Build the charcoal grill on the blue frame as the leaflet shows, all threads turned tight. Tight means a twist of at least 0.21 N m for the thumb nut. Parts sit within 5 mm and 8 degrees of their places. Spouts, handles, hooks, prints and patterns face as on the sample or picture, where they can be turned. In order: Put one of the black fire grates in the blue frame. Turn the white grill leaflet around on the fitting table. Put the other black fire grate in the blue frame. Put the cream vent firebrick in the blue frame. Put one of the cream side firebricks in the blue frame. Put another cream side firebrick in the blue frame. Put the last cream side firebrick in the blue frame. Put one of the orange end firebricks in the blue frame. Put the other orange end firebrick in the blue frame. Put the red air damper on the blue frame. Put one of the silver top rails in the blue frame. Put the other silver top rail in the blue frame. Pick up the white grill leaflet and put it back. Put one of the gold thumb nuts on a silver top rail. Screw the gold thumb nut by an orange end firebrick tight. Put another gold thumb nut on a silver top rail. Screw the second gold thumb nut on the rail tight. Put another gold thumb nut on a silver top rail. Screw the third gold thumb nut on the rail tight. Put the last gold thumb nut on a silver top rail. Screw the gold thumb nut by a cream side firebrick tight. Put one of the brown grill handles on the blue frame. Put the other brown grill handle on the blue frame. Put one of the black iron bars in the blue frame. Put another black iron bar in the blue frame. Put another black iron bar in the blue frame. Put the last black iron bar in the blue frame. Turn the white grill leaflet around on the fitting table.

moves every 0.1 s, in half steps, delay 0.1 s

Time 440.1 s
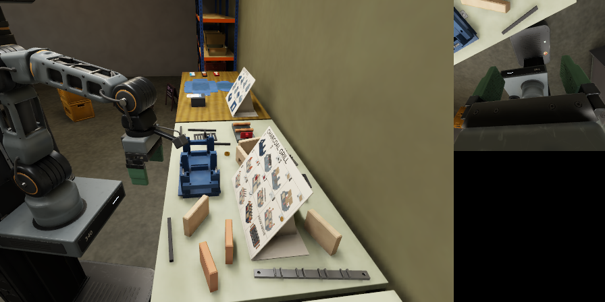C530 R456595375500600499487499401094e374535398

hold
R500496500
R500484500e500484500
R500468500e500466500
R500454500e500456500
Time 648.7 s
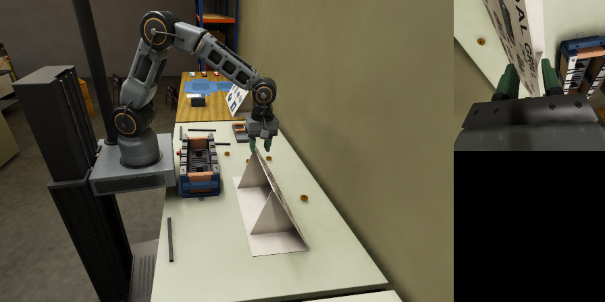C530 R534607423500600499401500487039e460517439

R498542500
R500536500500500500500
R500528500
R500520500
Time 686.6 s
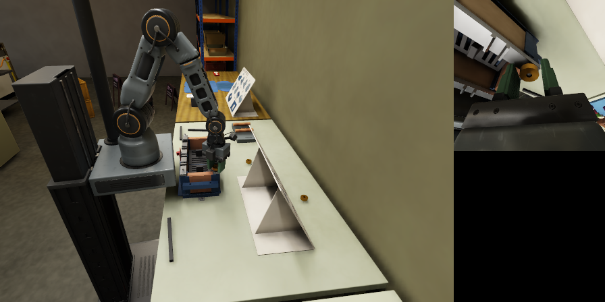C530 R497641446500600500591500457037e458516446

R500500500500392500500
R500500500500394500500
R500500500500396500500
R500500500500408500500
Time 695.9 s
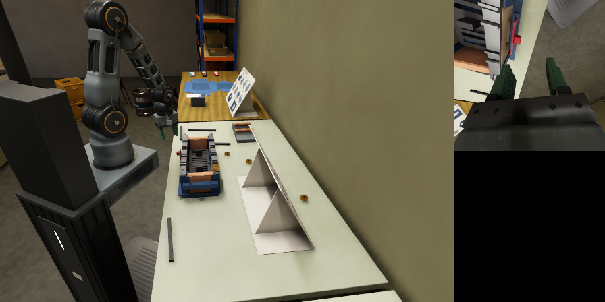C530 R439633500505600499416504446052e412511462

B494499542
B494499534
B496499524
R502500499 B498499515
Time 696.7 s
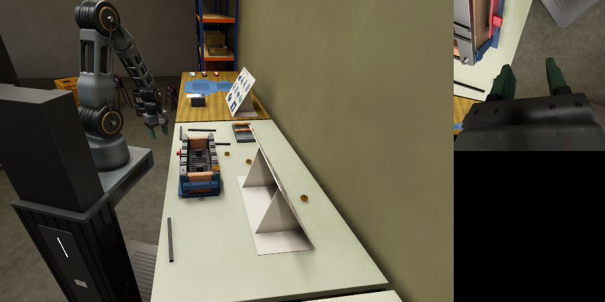C530 R429633501505600500424504436052e406511460

R501498496500502500500 B454502443
B445503433
R499500498 B440504428
B437505424
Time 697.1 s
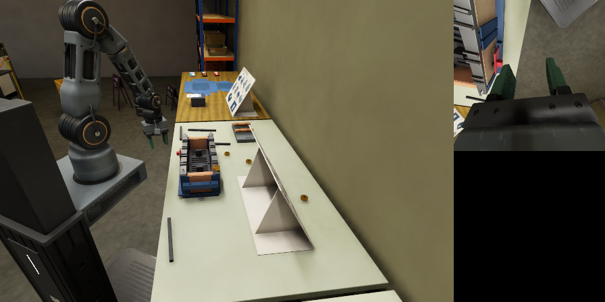C530 R434633475505600499414504449052e405511441

B438505426
B443504434
B451503444
B461502456
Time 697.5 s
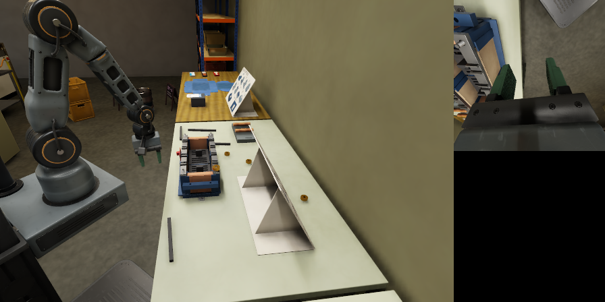C530 R434633441505600498405504468052e399511414

B474502471
B488501488
R501500504
hold
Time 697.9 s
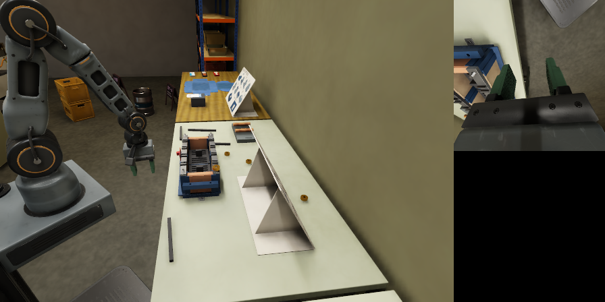C530 R433633429505600498403504476052e394511402

R498500501500498500500
R500500500
hold
hold
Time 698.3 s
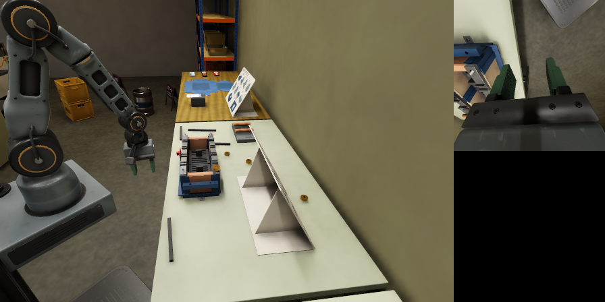C530 R433633430505600498403504474052e394511402

hold
B500500499
B505500493
B516500481
B529499464
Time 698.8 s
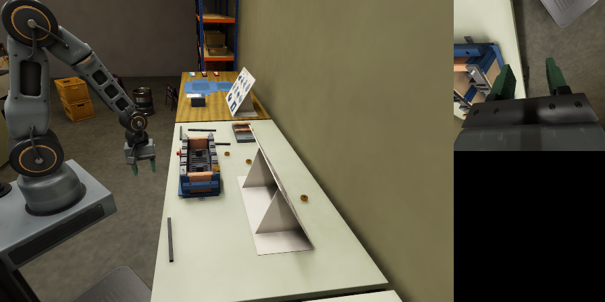C530 R434633430505600498403504475052e395511403

B540498448
R503500500 B548497437
B555496431
B560495426
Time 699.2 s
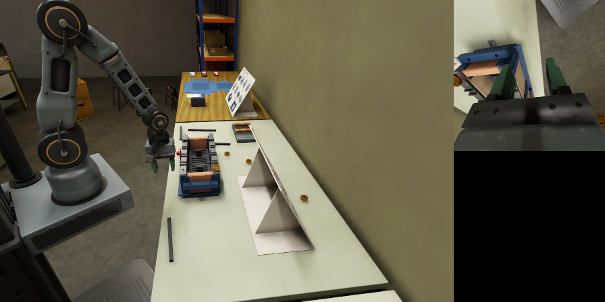C530 R450633433504600497401504487052e408511410

R503502500 B562495424
B560495427
B556496432
B551496440
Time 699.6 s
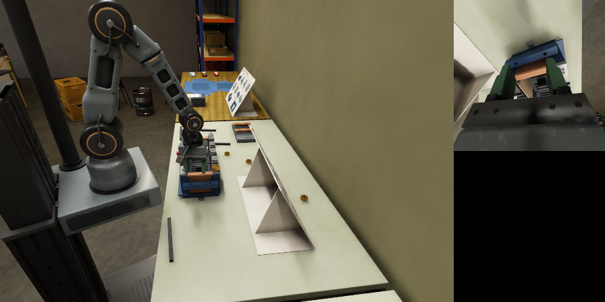C530 R482633430503600496401504512052e433511418

B543497451
B532498464
B519499480
R496498500 B507499493
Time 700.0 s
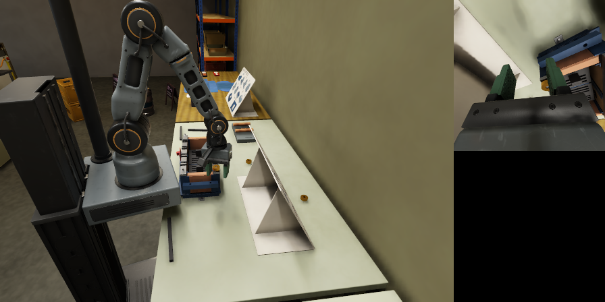C530 R500633426503600496403504526052e452511421

hold
hold
hold
R502498501 B500500500
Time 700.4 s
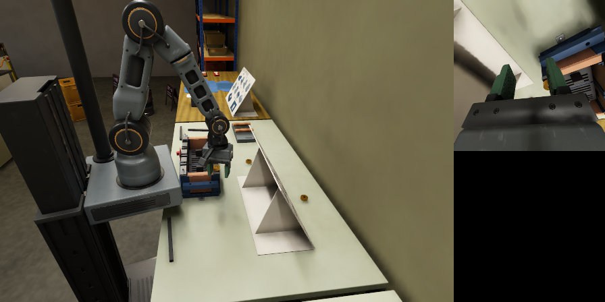C530 R501633426503600496403504526052e453511421

R499484502
R501468504500498500500
R505446510500494500500
R510428519500490500500
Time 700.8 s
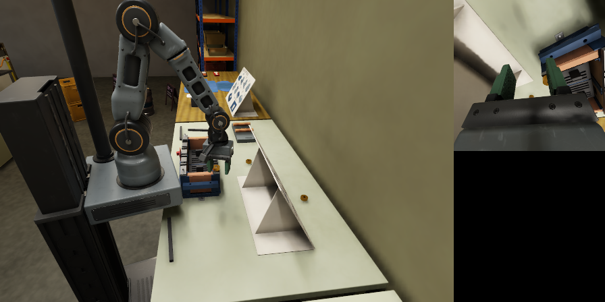C530 R501628427503600496403504525052e450510421

R516422533499484502500
R522428546499476502500
R528438559501470503500
R531448567501466503500
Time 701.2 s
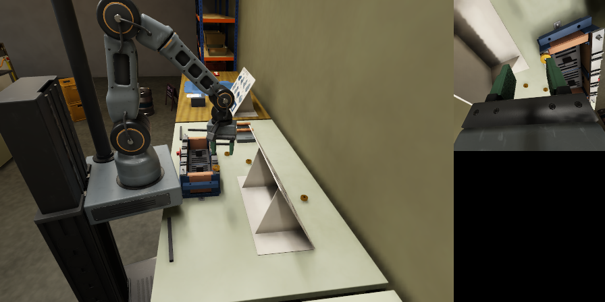C530 R505612435503600495401504511052e439509420

R534460572501462503500
R533470574501462503500
R533478574501462503500
R533484574499462502500
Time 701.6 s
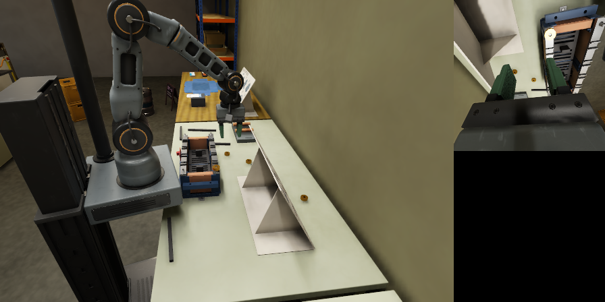C530 R512604450502600497401501484052e443509422

R535488574501462503500
R535492574502462501500
R535496574502462501500
R533502574502462501500
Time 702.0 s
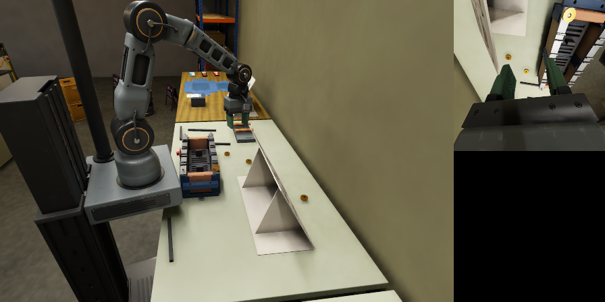C530 R519602466502600497410500457052e451511429

R535510574502462501500
R534518572502462501500
R534528572501462503500
R532538571502464501500
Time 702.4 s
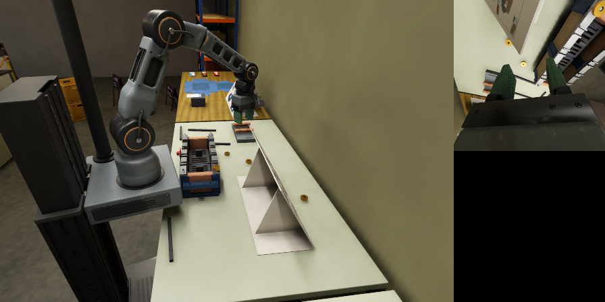C530 R526605482501600498426499433052e461516438

R530550564502466501500
R526560556502470501500
R526576552500474500500
R523592549501476498500
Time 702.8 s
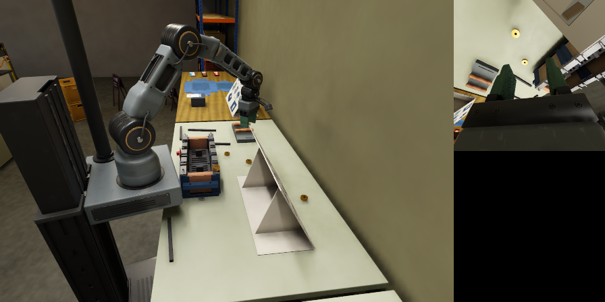C530 R532616495500600499444499417052e471525448

R520602539503478499500
R515604529502484501500
R511608523502488501500
R507608517501492498500
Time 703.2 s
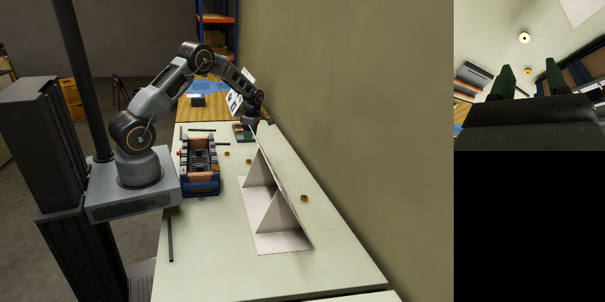C530 R536638503500600499457499410052e480538457

R505600510501494498500
R503588503
R502568501
R500548500
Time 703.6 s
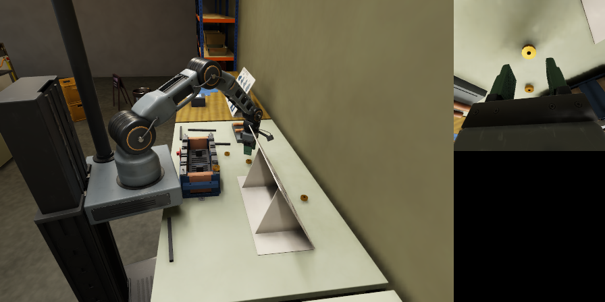C530 R536659505500600499460499408052e486552463

R502532501
R500522500
R500512500
hold
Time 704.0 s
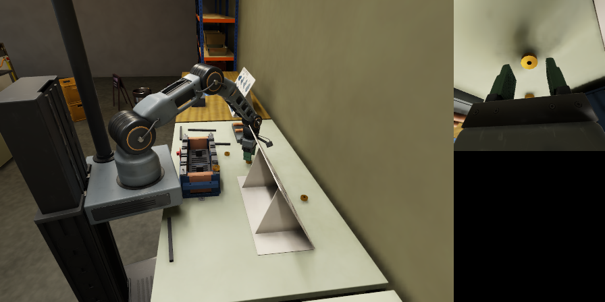C530 R536665505500600499460499408052e488557465

hold
R500510500500498500500
R500522500
R500530500
R500532500
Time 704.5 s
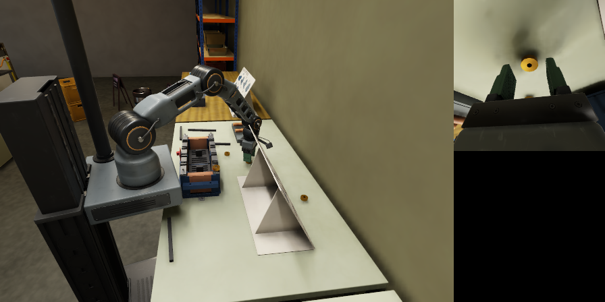C530 R536668505500600499461499408052e488559465

R501528498
R500520500
R500508500
hold
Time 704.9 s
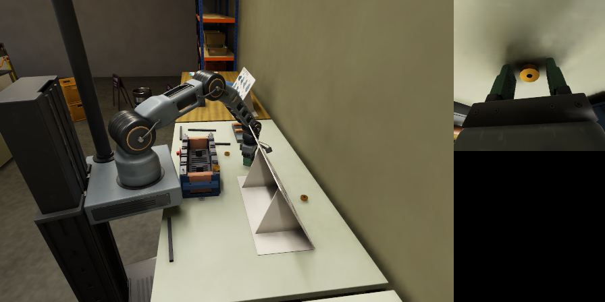C530 R536673505500600499461499408052e490563466

hold
R500500500500500500460
R500500500500500500460
R500500500500500500460
hold
R500500500500500500460
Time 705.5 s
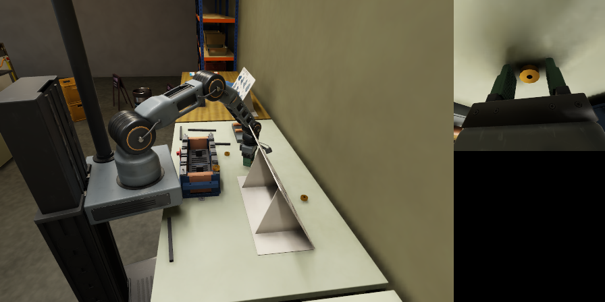C530 R536674505500600499461499408046e490563466

R500500500500500500460
hold
hold
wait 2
R500486500
